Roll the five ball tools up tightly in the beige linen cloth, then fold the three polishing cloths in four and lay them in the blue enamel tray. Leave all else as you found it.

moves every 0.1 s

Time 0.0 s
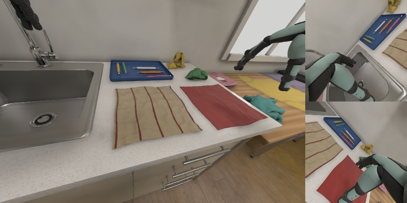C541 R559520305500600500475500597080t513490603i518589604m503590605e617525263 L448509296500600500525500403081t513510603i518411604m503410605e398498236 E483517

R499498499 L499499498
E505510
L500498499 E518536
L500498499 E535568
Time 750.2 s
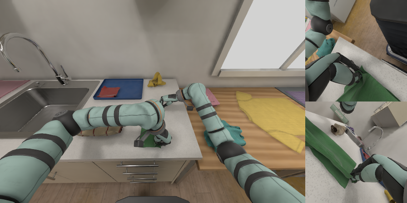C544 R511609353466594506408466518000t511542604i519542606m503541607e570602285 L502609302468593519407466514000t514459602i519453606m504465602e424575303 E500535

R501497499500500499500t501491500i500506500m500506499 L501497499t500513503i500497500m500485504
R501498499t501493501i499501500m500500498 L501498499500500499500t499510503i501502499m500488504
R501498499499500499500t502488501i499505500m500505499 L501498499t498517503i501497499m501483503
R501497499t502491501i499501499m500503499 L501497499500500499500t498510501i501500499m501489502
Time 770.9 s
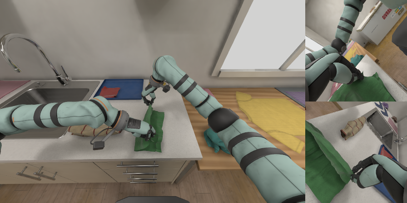C544 R495592346524597500403524509000t515541601i520549605m504540602e557573303 L492592298528596506404528505000t510458602i517467602m504455606e386558288 E500535

R504501499500500502500 L503501498500501501500
R508504500500501504500 L506505499501503503500
R510506500500502505500 L507507500501503504500
R510506499500502505500 L508506499501503504500
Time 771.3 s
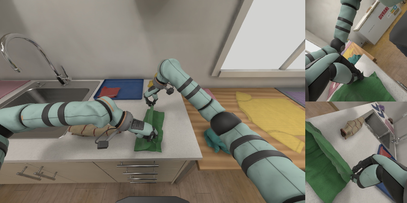C544 R498595346519598500402518511000t515541601i520549605m504540602e560577301 L494594298524597505403523509000t510458602i517467602m504455606e389559290 E500535

R510506499500502504500 L507506499501503503500
R509505499500501504500 L507506499501502503500
R508505499501501505500 L507505499501502504500
R508506500501502505500 L507506499500503504500
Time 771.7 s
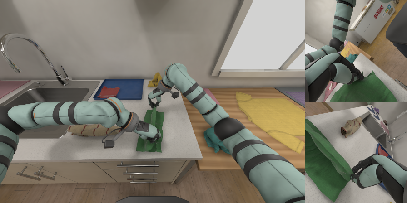C544 R501598346511599500402511513000t515541601i520549605m504540602e565582299 L497598298519598506402518513000t510458602i517467602m504455606e393559294 E500535

R508507500500501504500 L506507499500502503500
R508507499500500504500 L505507499500500503500
R507508499500500504500 L505508499500500504500
R506508499500500505500 L505508499501500504500
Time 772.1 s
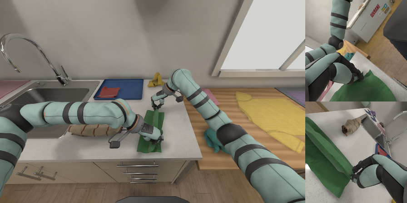C544 R504601346506600500401506514000t515541601i520549605m504539602e568587296 L499601298514599505402514514000t510458602i517467602m504455606e397560296 E500535

R506507499500500505500 L505508499501500504500
R506508499500500504500 L505508499500500504500
R505507499500500504500e499512494 L504507499500500503500
R504506499500500504500 L504507498500500503500
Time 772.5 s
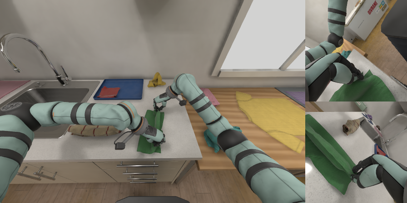C544 R506605346499600500401499514000t515541601i520549605m504539602e569592293 L500605298509599506401508514000t510458602i517467602m504455606e401561298 E500535

R503506499500500503500 L503507498500500504500
R503506499500500502500 L503505499501500503500
R502503499500500502500 L501503499
R501500499 L500500499500500501500
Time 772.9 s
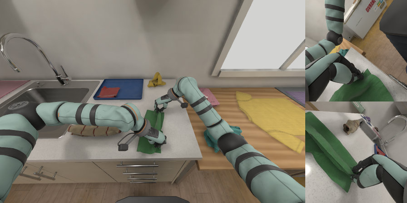C544 R507608346494600500401494514000t515541601i520549605m504539602e570595291 L501608298505600506401504514000t510458602i517467602m504455606e404561299 E500535

hold
R500498499
R499497499 L499498498
R494494500500500499500 L494494499500500498500
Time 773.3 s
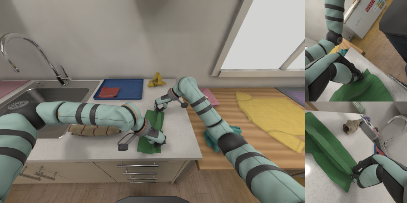C544 R507608346495600500401495514000t515541601i520549605m504539602e570595291 L501608298504600506401503514000t510458602i517467602m504455606e404561300 E500535

R489490501500500498500 L488490500500500497500
R487488501 L485489501500500497500
R487488500501500499500 L485489501500500497500
R488488500501500498500 L485489501500500498500
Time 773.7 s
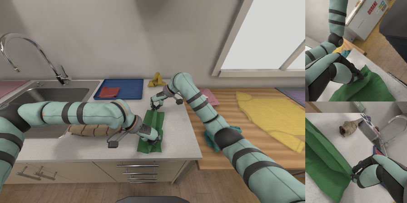C544 R502604347497600500401497514000t515541601i520549605m504539602e567591294 L495604299509599506401508514000t510458602i517467602m504455606e397559296 E500535

R488487501500500498500 L486489501500500498500
R488488501 L486489500500500497500
R488489501500500499500 L486489500500500497500
R488489501 L487489501
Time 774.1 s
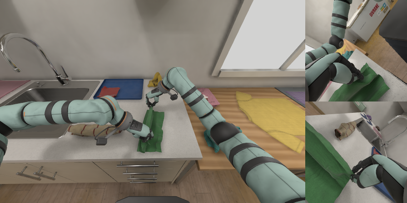C544 R496599348500600500401500514000t515541601i520549605m504539602e562587297 L488599300513599506402512514000t510458602i517467602m504455606e389557291 E500535

R488489500500500499500 L488490501500500499500
R489490500500500498500 L489491500500500499500
R489490500 L489491500500500499500
R489490500501500499500 L489490500500500499500
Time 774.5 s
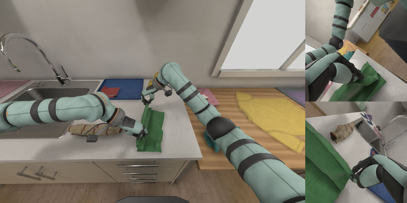C544 R491595349502600500401502513000t515541601i520549605m504539602e558582300 L483595301515599506402514514000t510458602i517467602m504455606e384554286 E500535

R489490501 L489490500500500499500
R489490501500501499500 L489490501500500499500
R489490500500501498500 L489491501500501498500
R489490500 L489491500
